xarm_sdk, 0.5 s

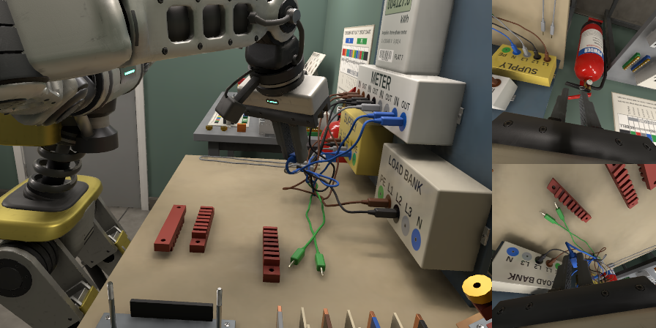R 409 -234 175, 30 37 -88, -78 63 0, 12. L 483 326 266, 64 -5 -77, 8 100 0, 21. Base. Camera 306 -764 334, 5 95 -32, 100 -4 4
right.set_servo_cartesian([408.5, -233.7, 174.8, -179.7, 28.2, -128.7])
right.set_gripper_position(91)
left.set_servo_cartesian([483.1, 326.0, 265.9, 179.8, 39.7, 175.2])
left.set_gripper_position(160)
base.move(0.0, 0.0, 0.0)

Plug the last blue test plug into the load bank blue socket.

right.set_servo_cartesian([447.3, -281.0, 141.1, -179.5, 27.9, -165.1])
right.set_gripper_position(0)
left.set_servo_cartesian([482.8, 325.9, 266.0, 179.7, 39.7, 175.2])
base.move(0.1, 0.0, 0.0)
